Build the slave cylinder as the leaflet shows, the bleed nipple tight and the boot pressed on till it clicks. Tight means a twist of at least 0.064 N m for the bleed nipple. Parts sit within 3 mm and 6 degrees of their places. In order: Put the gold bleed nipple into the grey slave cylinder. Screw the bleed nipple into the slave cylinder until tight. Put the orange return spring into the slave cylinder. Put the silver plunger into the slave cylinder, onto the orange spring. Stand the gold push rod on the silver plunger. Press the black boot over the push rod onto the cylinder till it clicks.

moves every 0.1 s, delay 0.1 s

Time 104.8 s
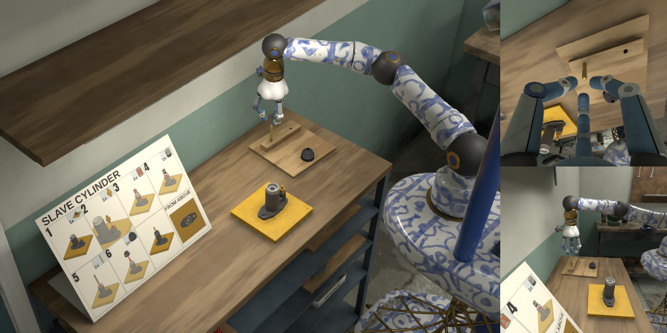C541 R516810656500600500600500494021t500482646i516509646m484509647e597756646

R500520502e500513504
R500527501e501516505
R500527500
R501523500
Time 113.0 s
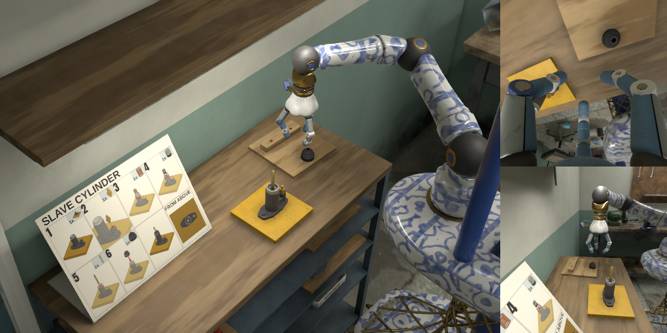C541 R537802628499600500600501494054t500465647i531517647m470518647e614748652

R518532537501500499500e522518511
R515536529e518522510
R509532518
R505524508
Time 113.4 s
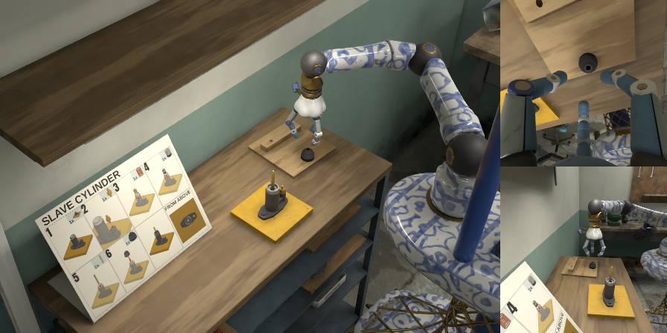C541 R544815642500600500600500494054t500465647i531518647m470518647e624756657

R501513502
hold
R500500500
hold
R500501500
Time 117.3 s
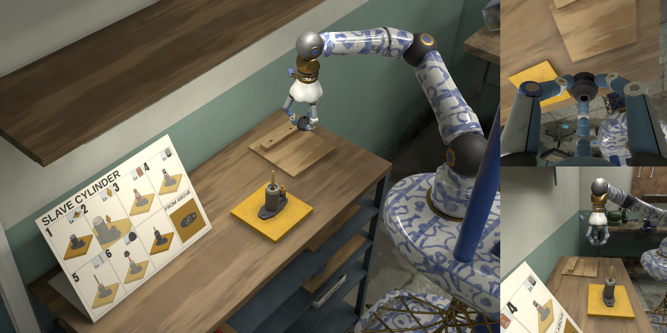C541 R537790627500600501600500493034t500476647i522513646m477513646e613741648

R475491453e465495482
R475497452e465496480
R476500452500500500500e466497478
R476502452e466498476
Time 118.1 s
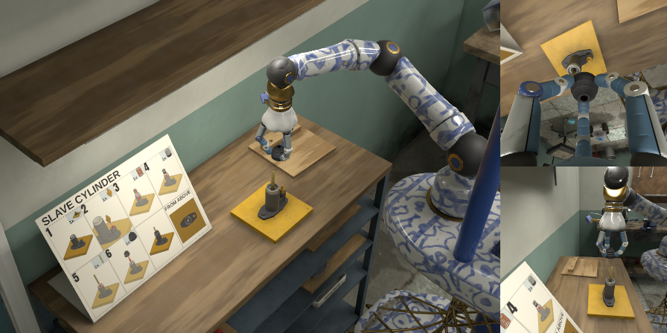C541 R519788590500600501600500494034t500476647i522513646m477513646e588740632

R496508492
hold
R500500500
hold
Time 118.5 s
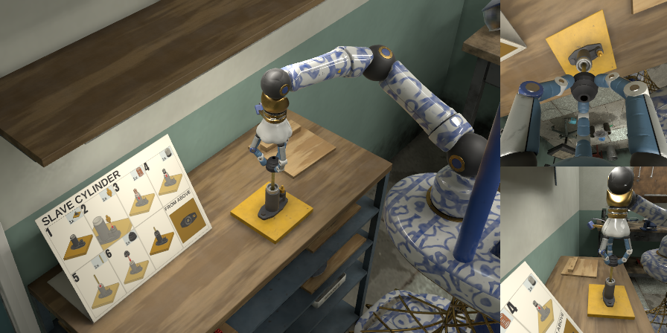C541 R516792585500600500600500493034t500476647i522513646m477513646e585741629

R500501500499500500500
R500510500497500500500i492494497m509496497
R500519500496500500500
R500523500497500500500
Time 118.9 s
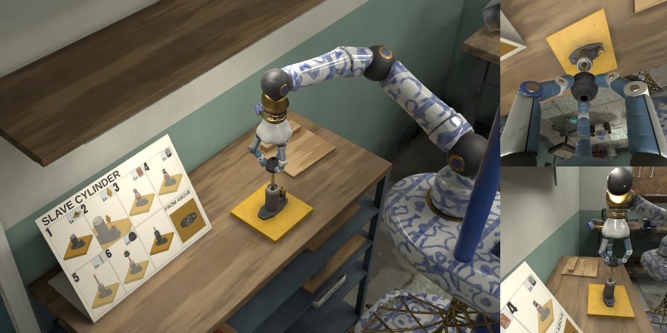C541 R516793585500600499600500494034t500476647i522513647m477513646e585742630

R500522500
R500519500
R500516501
R500517501e499510504
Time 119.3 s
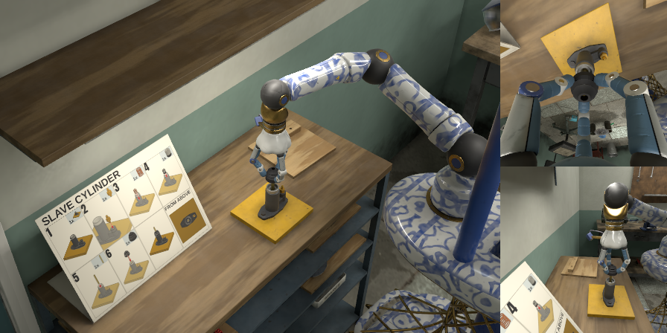C541 R516803585500600496600500494034t500476647i523512647m478513646e585747633

R501519502e499512505
R501518501
R500514501
R500508500i491496497m507495498
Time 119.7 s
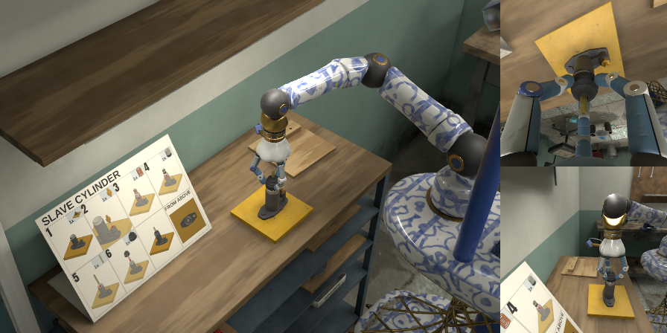C541 R516810585500600496600500494034t500476647i523513647m478513646e584751634

hold
hold
hold
R500501500502500499500
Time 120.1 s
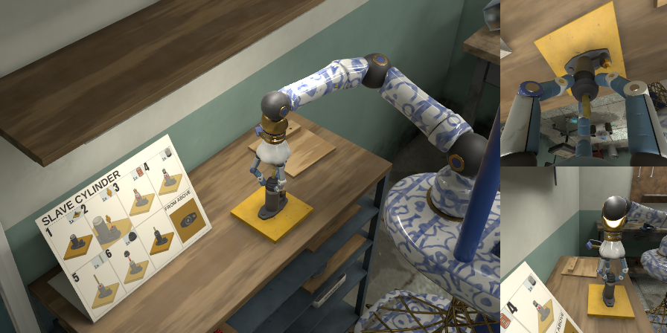C541 R516811585499600495600500494035t500476646i523513647m478514646e585751634

R500498499504500498500
R499497497506500496500
R499497496508500496500
R499498497506500497500
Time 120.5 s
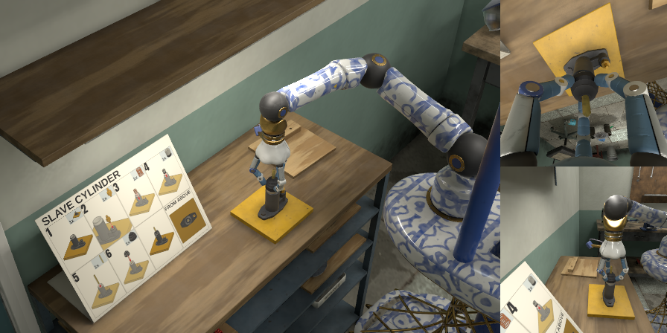C541 R516810585503600501600497494034t500477646i522513647m477513647e581749630

R500499499503500499500
hold
hold
hold
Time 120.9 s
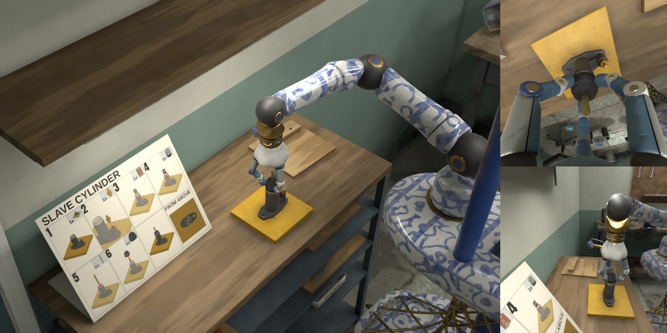C541 R516809585504600505600496493034t500477647i522513647m477513647e581748629

R500499501497500501500
R500500501495500501500
R501501502495500501500
R500503501497500501500
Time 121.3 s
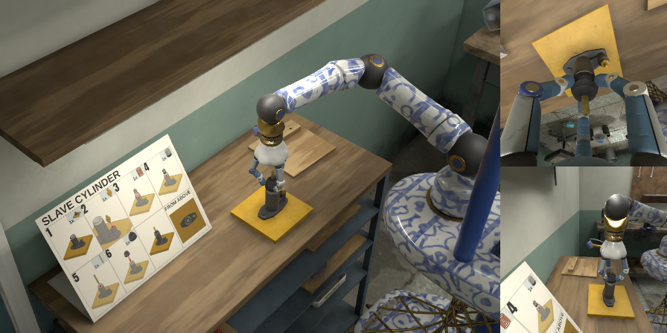C541 R516809585503600501600497494034t500477647i522513647m477513647e582749630

R500504500498500501500
R500505500
hold
R500501500
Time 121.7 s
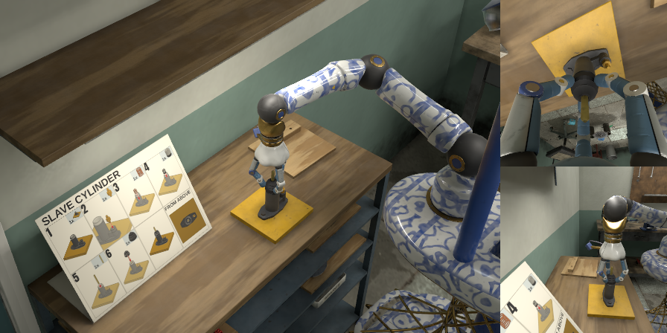C541 R516811585502600499600497494034t500477647i522513647m477513647e582750632

hold
Rm509496497
R500500500
R500503500
R501506500
R501507500
R500510500
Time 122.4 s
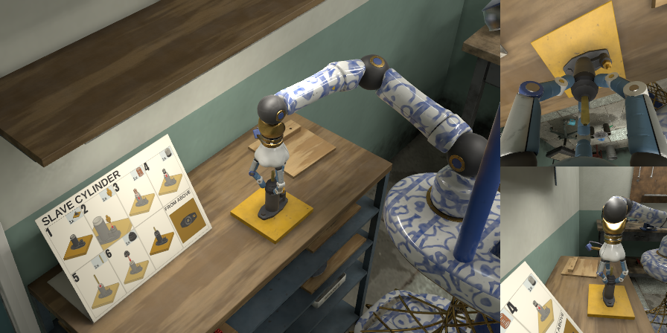C541 R516812585502600499600498494034t500477647i522513647m478513647e582750632

R500513500
R500515500
hold
R500511501t500508498i489494497m509495498
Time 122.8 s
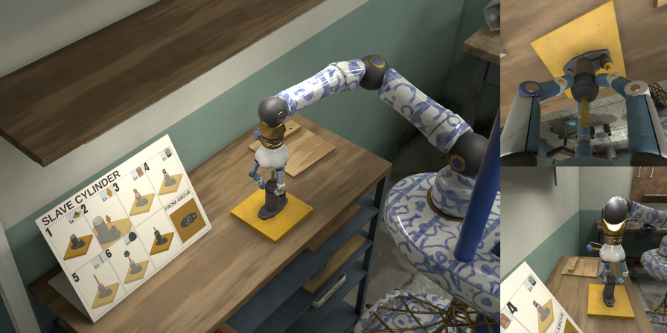C541 R516813585502600498600498494036t500476647i524514646m477513646e582751632

R501502501t500509497i488493496m511494496e499505501
R501498500i487493496m513493496
R500495500t500511496i486492495m514493495
R500492500t500512496i485492494m515492494
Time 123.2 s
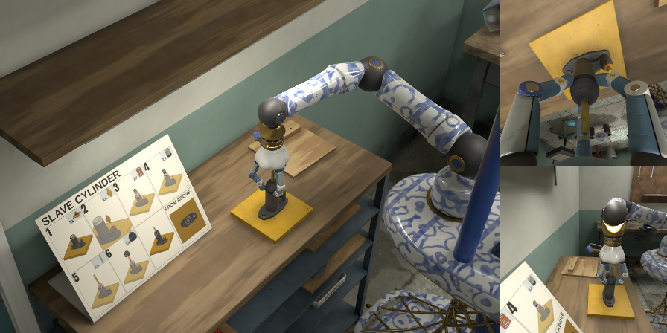C541 R516814585502600499600498494036t500476647i524513647m476513647e582752632

R500492500t500513495i484491493m516491493
R501491500i482490492m518491492
Rt500514494i481490491m519490491
Ri480489490m520490490
